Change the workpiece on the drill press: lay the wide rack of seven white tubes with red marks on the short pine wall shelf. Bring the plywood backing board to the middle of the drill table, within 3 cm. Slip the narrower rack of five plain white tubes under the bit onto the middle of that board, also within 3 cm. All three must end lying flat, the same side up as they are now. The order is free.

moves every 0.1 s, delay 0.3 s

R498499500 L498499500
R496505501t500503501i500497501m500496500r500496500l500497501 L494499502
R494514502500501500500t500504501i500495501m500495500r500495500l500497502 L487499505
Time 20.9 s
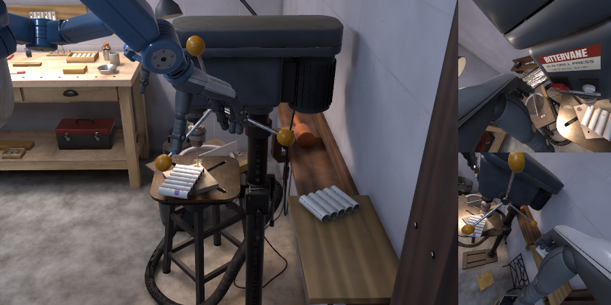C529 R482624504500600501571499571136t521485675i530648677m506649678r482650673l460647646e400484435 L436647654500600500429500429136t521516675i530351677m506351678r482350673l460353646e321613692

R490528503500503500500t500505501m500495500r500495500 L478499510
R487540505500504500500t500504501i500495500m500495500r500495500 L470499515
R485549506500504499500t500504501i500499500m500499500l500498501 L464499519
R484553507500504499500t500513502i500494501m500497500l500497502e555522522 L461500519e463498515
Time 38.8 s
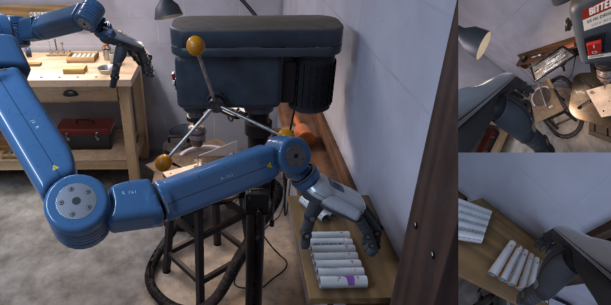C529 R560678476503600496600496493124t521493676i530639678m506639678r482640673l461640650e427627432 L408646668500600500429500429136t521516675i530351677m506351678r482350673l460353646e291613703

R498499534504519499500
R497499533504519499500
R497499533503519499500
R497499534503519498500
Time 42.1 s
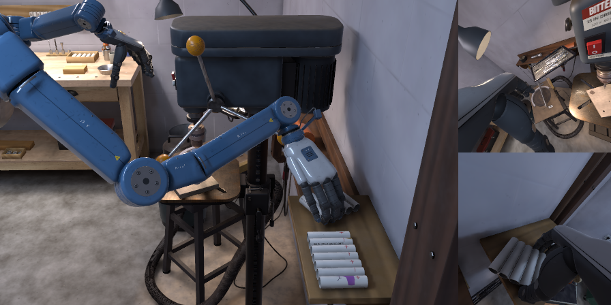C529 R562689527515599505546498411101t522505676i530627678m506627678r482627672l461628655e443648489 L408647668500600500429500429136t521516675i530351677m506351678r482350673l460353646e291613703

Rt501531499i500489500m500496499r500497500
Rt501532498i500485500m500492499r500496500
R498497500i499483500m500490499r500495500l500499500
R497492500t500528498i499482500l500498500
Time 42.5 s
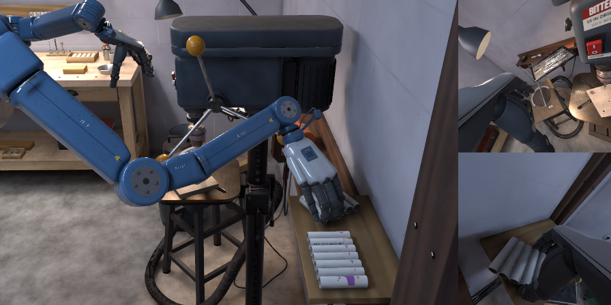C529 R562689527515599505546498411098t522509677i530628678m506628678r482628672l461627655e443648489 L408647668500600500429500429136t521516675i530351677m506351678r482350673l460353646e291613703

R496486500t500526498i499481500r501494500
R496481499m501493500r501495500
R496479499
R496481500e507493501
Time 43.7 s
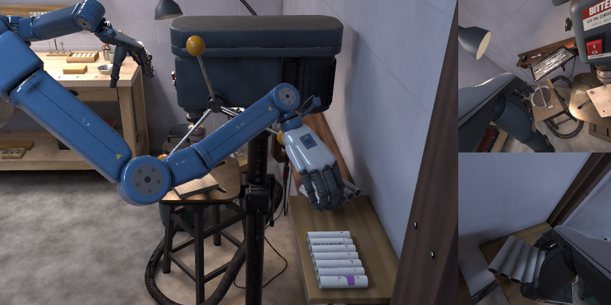C529 R560680527515599505546498411093t521512677i531627678m505625678r482621673l461625655e444646487 L408647668500600500429500429136t521516675i530351677m506351678r482350673l460353646e291613703

R464501502500498500500
R453502502
R446503502500498501500
R444503503500498501500e475515483
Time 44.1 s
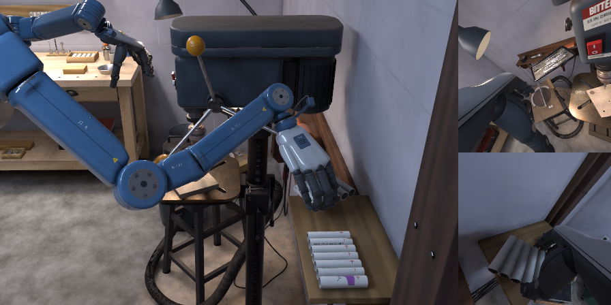C529 R550680528515599506548498412093t521512677i531627678m506625678r482621673l461625655e440649483 L408647668500600500429500429136t521516675i530351677m506351678r482350673l460353646e291613703

R443505505500497501500e475514484
R444506505e475514487
R453505504500498502500t503526498r501498500e480512492
R464503504e485509497
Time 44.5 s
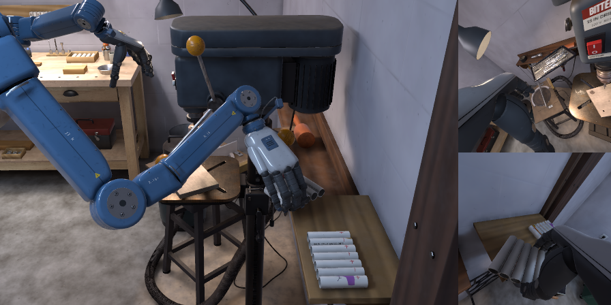C529 R527682530516599506550497414093t521512677i531627678m506625678r482621673l461625655e427657474 L408647668500600500429500429136t521516675i530351677m506351678r482350673l460353646e291613703

R470503504500498502500e481514507
R467504504500498502500i498480500r501500500e466528525
R458506505500498502500e450537535
R448508508500498501500e444534533
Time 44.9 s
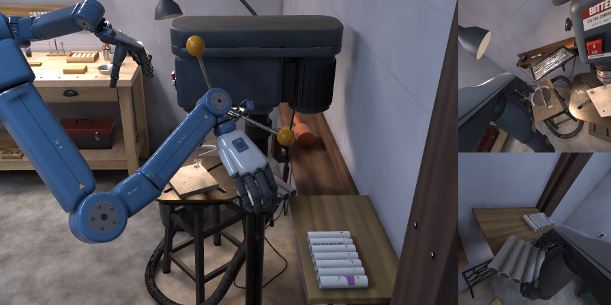C529 R513684531515599506552498415093t522512677i530627678m506625678r482621673l461625655e418662471 L408647668500600500429500429136t521516675i530351677m506351678r482350673l460353646e291613703

R444509510499498500500e446526523
R444510510499498500500e450519515
R445511511500497501500e447517518
R446513512500497501500e446514517
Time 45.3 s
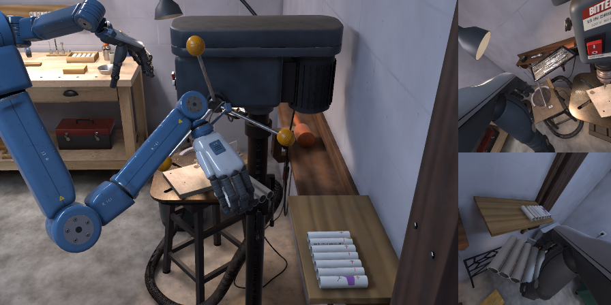C529 R494687534513599507555499416093t522512677i530627678m506625678r482621673l461625655e395676482 L408647668500600500429500429136t521516675i530351677m506351678r482350673l460353646e291613703

R446514514499497501500t500526498r501499500
R446515516499496501500
R447515517500496501500
R448516519500496501500e466501497
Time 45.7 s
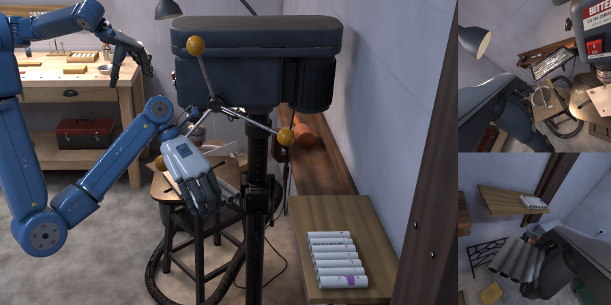C529 R469693540513599507559498419093t522512677i530627678m506625678r482621673l461625655e373681486 L408647668500600500429500429136t521516675i530351677m506351678r482350673l460353646e291613703

R450517522500496501500e470500498
R452518524501496501500e472499500
R454519527501495502500e474499504
R457520530500495502500e477500507
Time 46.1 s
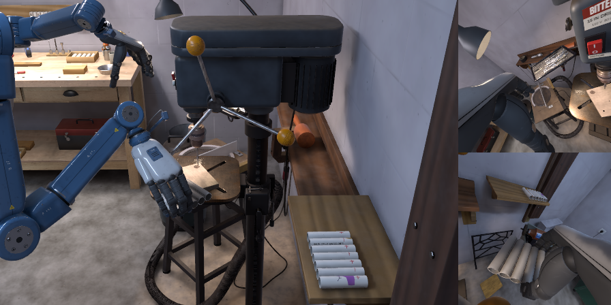C529 R451699548512599507563497422093t521512677i530627678m506625678r482621673l461625655e357681484 L408647668500600500429500429136t521516675i530351677m506351678r482350673l460353646e291613703

R461521535500494502500e482500512
R465520538501494501500e487501516
R472519543501494501500e493503522
R480517547501493502500e500505529
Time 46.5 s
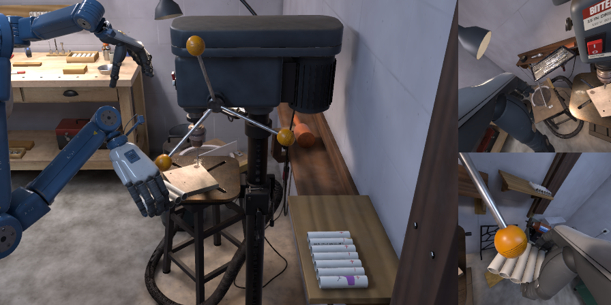C529 R431709563510599507569498428093t521512677i530627678m506625678r482621673l461625655e346681486 L408647669500600500429500429136t521516675i530351677m506351678r482350673l460353646e291613703

R490513551501493502500e507505536
R499510553501493501500e514505540
R508505554501493501500e528505540
R515500551501493501500e534503540
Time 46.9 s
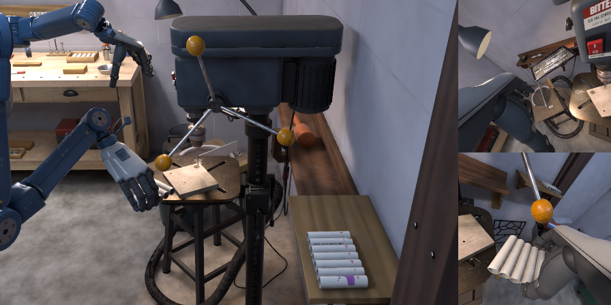C529 R424715580509599508575499433093t521512677i530627678m506625678r482621673l461625655e345682497 L408647669500600500429500429136t521516675i530351677m506351678r482350673l460353646e292613703

R521495546501494501500e537501538
R522493539501495501500e536499534
R518493528501496501500e528498525
R513494517e517498517
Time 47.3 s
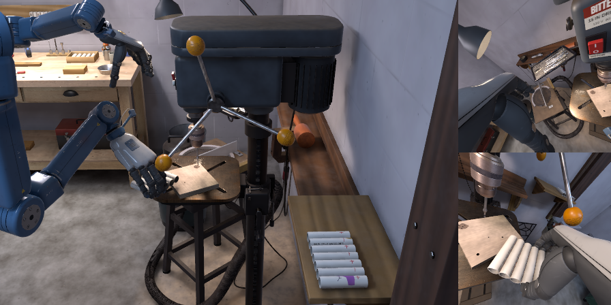C529 R430716605507599508581499441093t521512677i530627678m506625678r482621673l461625655e357684513 L408647669500600500429500429136t521516675i530351677m506351678r482350673l460353646e291613703

R506497506
R502497500
R500499498
hold
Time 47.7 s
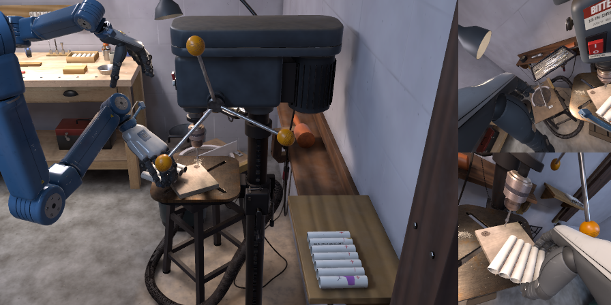C529 R435715612506600508582500443093t521512677i530627678m506625678r482621673l461625655e365683520 L408647669500600500429500429136t521516675i530351677m506351678r482350673l460353646e291613703

R502501499
R508506500
R516510502499500500500
R526509505
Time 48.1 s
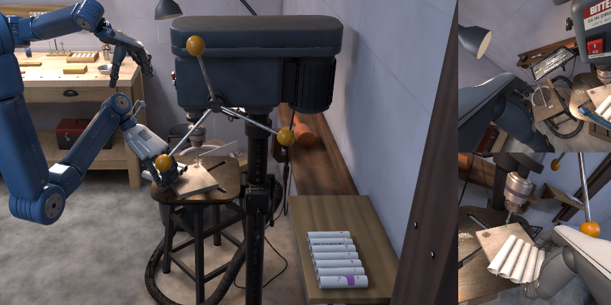C529 R435715611506599509582500443093t521512677i530627678m506625678r482621673l461625655e365683520 L408647669500600500429500429136t521516675i530351677m506351678r482350673l460353646e291613703

R533505507499500500500
R536501507
R534499506e526495514
R526501504
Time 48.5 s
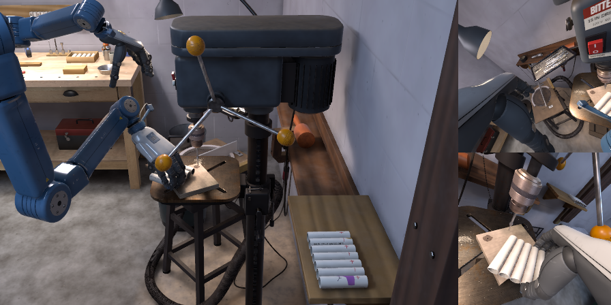C529 R447720614505600506582499443093t521512677i530627678m506625678r482621673l461625655e370682524 L408647669500600500429500429136t521516675i530351677m506351678r482350673l460353646e291613703

R516503502t502518499i498486500m501495499
R507502500t500505500i499496500m500499500r500499500
Rt500499500i500501500m500501500r500501500
Rl500501500
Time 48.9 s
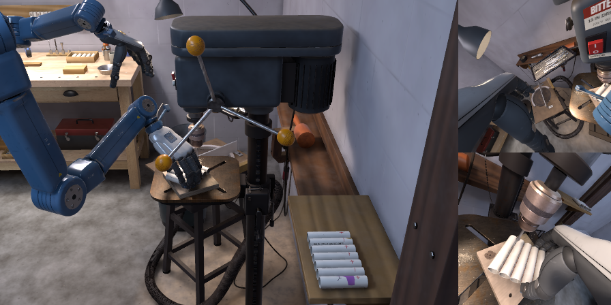C529 R456721616505600506582499443093t521512677i530627678m506625678r482621673l461625655e378681528 L408647669500600500429500429136t521516675i530351677m506351678r482350673l460353646e291613703

Rm500501500r500502500
Rt500501500i500501500m500501500r500502500
Rt500498500i500503500m500504500r500504500l501501500
Rt500491500i500507500m500508500r500511500l500507498
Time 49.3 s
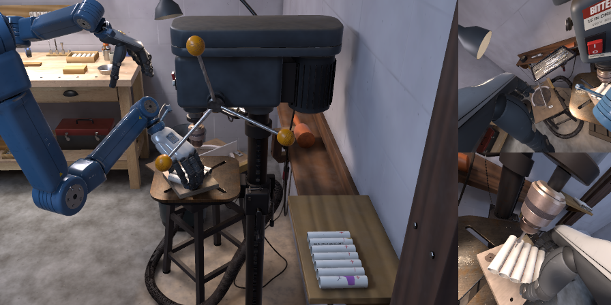C529 R457721616506600507582499443097t521510676i530630678m506627678r482622673l461626655e378681527 L408647669500600500429500429136t521516675i530351677m506351678r482350673l460353646e291613703

Rt500485500i499508500m500511500r500515500l500511496
Ri499508500l499510496
R499499499t500494500i500503500m500503500l500506497
Ri500499500
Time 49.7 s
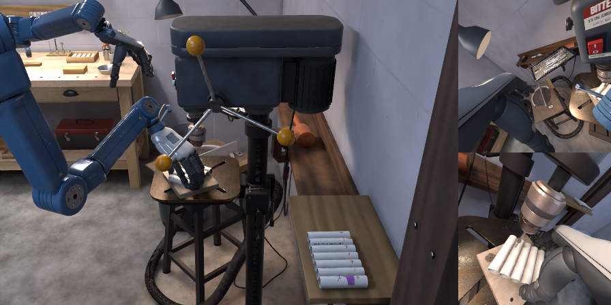C529 R457721616506600507582499443114t521501677i530637678m506635678r482634673l461633653e378681527 L408647669500600500429500429136t521516675i530351677m506351678r482350673l460353646e291613703

Rt500501500i500497500
hold
hold
hold
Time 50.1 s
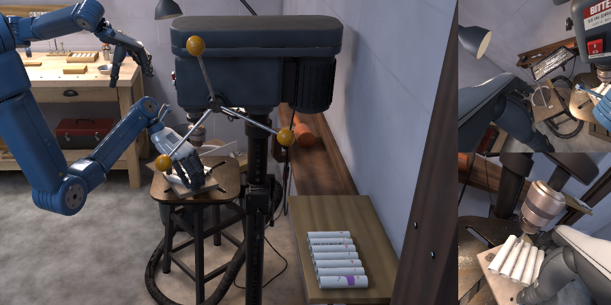C529 R457721616506600507582499443121t521496676i530638678m506638678r482639673l462634652e378681527 L408647669500600500429500429136t521516675i530351677m506351678r482350673l460353646e291613703

hold
hold
R500500498
R501500498
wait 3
R498490496t500498500i500501500m500501500r500502500l499506497
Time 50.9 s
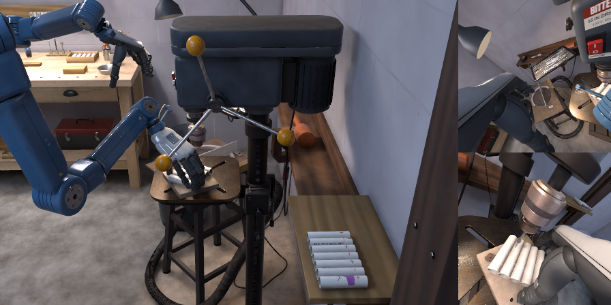C529 R457721616506600507582499443121t521496676i530638678m506638678r482639673l462634652e378681527 L408647669500600500429500429136t521516675i530351677m506351678r482350673l460353646e291613703

R494481493500500501500t500496500i500504500m500503500r500504500l499508496
R482475490498501504500
R469478488497503507500m500502500
R460489488496504510500
R457503488495504511500e467500517
